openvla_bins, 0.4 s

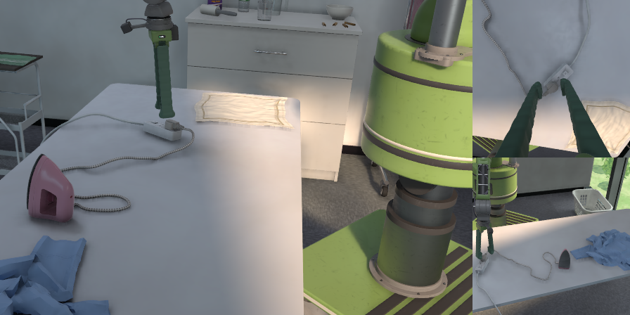R -200 -142 1481, 0 90 43, -28 -41 87, 55. Camera 587, 5 -91 -41

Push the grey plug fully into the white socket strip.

128 106 118 128 128 128 100
